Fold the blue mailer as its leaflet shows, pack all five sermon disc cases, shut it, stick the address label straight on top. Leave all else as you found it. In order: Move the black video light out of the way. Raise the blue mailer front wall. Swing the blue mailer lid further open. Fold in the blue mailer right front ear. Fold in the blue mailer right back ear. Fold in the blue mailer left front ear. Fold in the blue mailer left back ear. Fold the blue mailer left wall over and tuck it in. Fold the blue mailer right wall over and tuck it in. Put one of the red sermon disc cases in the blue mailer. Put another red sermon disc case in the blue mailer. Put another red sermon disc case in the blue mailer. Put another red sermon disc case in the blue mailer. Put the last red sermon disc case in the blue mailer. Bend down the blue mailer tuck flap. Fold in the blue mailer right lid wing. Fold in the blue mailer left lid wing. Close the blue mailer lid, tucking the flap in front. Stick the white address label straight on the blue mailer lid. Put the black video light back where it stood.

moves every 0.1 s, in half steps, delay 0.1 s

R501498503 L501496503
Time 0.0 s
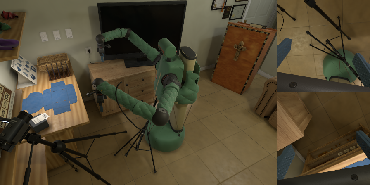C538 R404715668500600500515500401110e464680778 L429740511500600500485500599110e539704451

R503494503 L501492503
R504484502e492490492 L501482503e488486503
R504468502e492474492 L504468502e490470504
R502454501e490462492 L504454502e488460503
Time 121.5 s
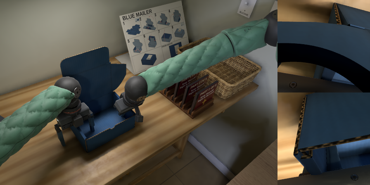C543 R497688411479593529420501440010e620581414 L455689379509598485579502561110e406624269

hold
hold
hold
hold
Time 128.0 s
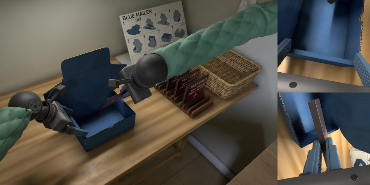C543 R494641392466582546451443565009e627563409 L458668380552576539561500421110e397636237

R431556506e415538508
R462546506e448532506
R489516505
hold
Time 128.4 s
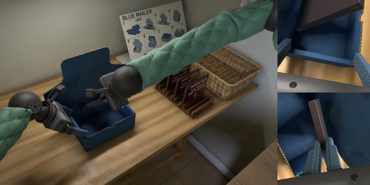C543 R479650393463579549452439562009e611567410 L458668380552576540561500421110e397636237

hold
hold
hold
R503498502
hold
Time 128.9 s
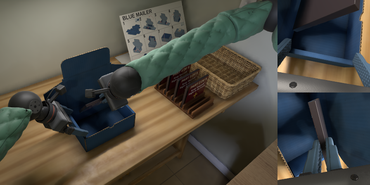C543 R479650394463579549452438562009e611567410 L458668380552576540561500421110e397636236

R504498501
hold
hold
hold
R499526504501502503500
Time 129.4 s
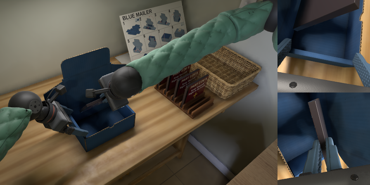C543 R479650394463579549452439562009e611567410 L458668380552576540561500421110e397636236

R496556509
R492574512e476546510
R492564512
R494542508
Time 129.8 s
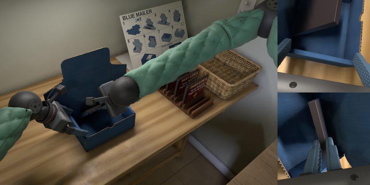C543 R478661396463578549453438563009e609573412 L458668380552576540561500421110e397636236

R498528506500500500524
R499512502497500498500
R500510500493500496540
R501512498487500491526
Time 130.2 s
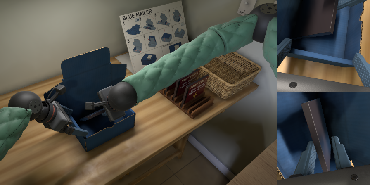C543 R477667397464580548452440564039e607577412 L458668380552576540561500421110e397636236

R504520498478500485500
R507532493475500480500
R512542489471500478500e474518499
R512550486470500477500
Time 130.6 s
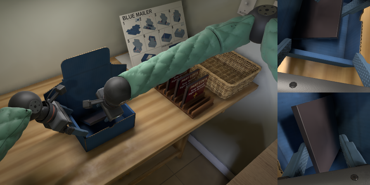C543 R478673396473590535446456572055e606578413 L458668380552576540561500421110e397636236

R511550488470500477500
R510552490470500477500
R507546493475500480500
R505534496483500486500
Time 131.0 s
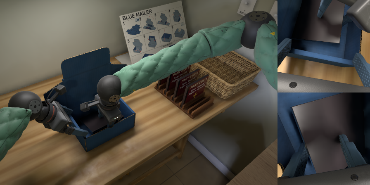C543 R480684393489598514441482579055e601584413 L458668380552576540561500421110e397636236

R503526499488502492500
R504518498490502493500
R505500496490500493500
R507458497490500493500e497486498
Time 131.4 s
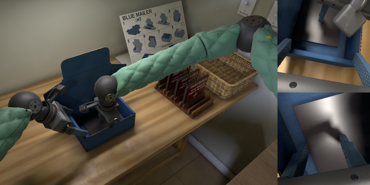C543 R481687392495600507440491580055e599587413 L458668380552576540561500421110e397636237

R508410498492500494500
R508386498493500496500
R516386501496500495500
R548408511498500496500e546466500
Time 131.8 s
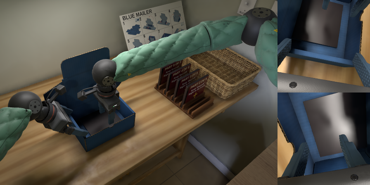C543 R482670392498600502440498580055e602581412 L458668380552576540561500421110e397636236

R586434520497500498496e583474503
R616452525e609486504
R625462529500498500493e618496500
R628468532e623502497
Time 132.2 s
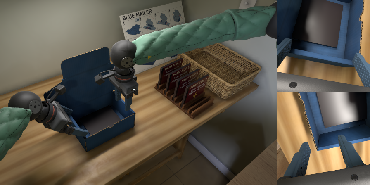C543 R500657396500600500440499580048e619573412 L458668380552576540561500421110e397636236

R626470532e622508491
R622474537498498499500e617510485
R621478546498498499497e620516480
R619482556499498497500e612520477
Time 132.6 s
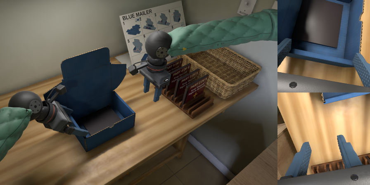C543 R526651404499600500438499579045e647574410 L458668380551576540561500421110e397636236

R615486566501498498500e603522473
R609490571
R607490577501498498497
R604494578e575528471
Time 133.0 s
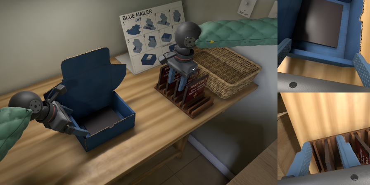C543 R549649418499600500437499578042e672578404 L458668380551576540561500421110e397636236

R604496578501498498500e569522470
R596502572
R584506562
R552506538
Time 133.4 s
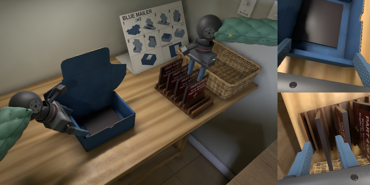C543 R570649434499600500436499577042e689584396 L458668380551576540561500421110e397636236

R520500513
hold
hold
R499496497500500500500
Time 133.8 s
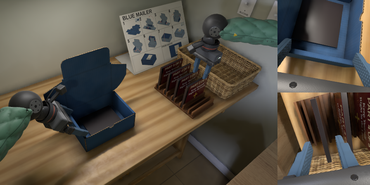C543 R575650437500600501436499577042e694586394 L458668380551576540561500421110e397636236

hold
R498518496
R495554494498498499500
R496562492498498499460e478508514
